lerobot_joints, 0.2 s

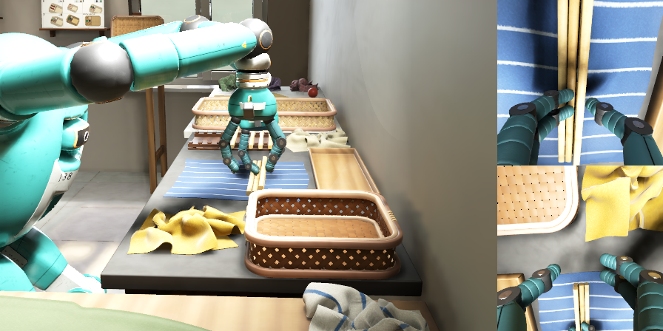R joints 121 69 -74 89 101 -96 -131, 572 -223 96, 0 0 -100, -100 1 0, 49, tips 0 -34 146, 12 33 147, -12 33 147. L joints 135 35 -97 74 -74 76 64, 588 -17 32, 9 0 -100, 100 -1 9, 14, tips 0 16 146, 12 -16 147, -12 -15 147. Torso joints 327. Base. Camera 609 -1269 391, -4 96 -27, 100 4 0
{"right_j1.pos": 121.1, "right_j2.pos": 69.0, "right_j3.pos": -73.8, "right_j4.pos": 89.2, "right_j5.pos": 100.6, "right_j6.pos": -96.3, "right_j7.pos": -131.3, "right_grip.pos": 39, "right_thumb_x.pos": 0.0, "right_thumb_y.pos": -33.6, "right_thumb_z.pos": 145.5, "right_index_x.pos": 11.5, "right_index_y.pos": 32.9, "right_index_z.pos": 146.5, "right_middle_x.pos": -11.5, "right_middle_y.pos": 32.9, "right_middle_z.pos": 146.5, "left_j1.pos": 134.9, "left_j2.pos": 35.0, "left_j3.pos": -97.1, "left_j4.pos": 74.0, "left_j5.pos": -73.9, "left_j6.pos": 75.8, "left_j7.pos": 64.2, "left_grip.pos": 11, "left_thumb_x.pos": 0.0, "left_thumb_y.pos": 15.6, "left_thumb_z.pos": 145.6, "left_index_x.pos": 11.5, "left_index_y.pos": -15.7, "left_index_z.pos": 146.9, "left_middle_x.pos": -11.5, "left_middle_y.pos": -14.8, "left_middle_z.pos": 146.7, "t1.pos": 327.5, "forward.pos": 0.0, "left.pos": 0.0, "turn_left.pos": 0.0}

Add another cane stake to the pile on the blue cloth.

{"right_j1.pos": 121.1, "right_j2.pos": 69.0, "right_j3.pos": -73.8, "right_j4.pos": 89.2, "right_j5.pos": 100.6, "right_j6.pos": -96.3, "right_j7.pos": -131.3, "right_grip.pos": 40, "right_thumb_x.pos": 0.0, "right_thumb_y.pos": -33.9, "right_thumb_z.pos": 145.6, "right_index_x.pos": 11.5, "right_index_y.pos": 33.3, "right_index_z.pos": 146.6, "right_middle_x.pos": -11.5, "right_middle_y.pos": 33.3, "right_middle_z.pos": 146.6, "left_j1.pos": 135.5, "left_j2.pos": 35.4, "left_j3.pos": -96.8, "left_j4.pos": 74.1, "left_j5.pos": -73.6, "left_j6.pos": 76.4, "left_j7.pos": 64.1, "left_grip.pos": 12, "left_thumb_x.pos": 0.0, "left_thumb_y.pos": 16.6, "left_thumb_z.pos": 145.6, "left_index_x.pos": 11.5, "left_index_y.pos": -16.1, "left_index_z.pos": 147.0, "left_middle_x.pos": -11.5, "left_middle_y.pos": -14.9, "left_middle_z.pos": 146.6, "t1.pos": 327.5, "forward.pos": 0.0, "left.pos": 0.1, "turn_left.pos": 0.0}
